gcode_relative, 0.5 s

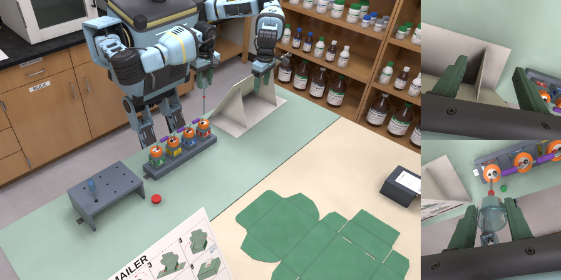R 382 -55 309, -1 -1 -100, -11 -99 1, 37. L 503 160 262, 0 0 -100, 12 -99 0, 62. Base. Camera 1244 -887 1044, -53 54 -65, 70 71 2

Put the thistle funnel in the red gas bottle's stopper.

T1 G91 G1 X-0.1 Y0.6 Z-22.0 A0.0 B0.0 C0.0 S27.2
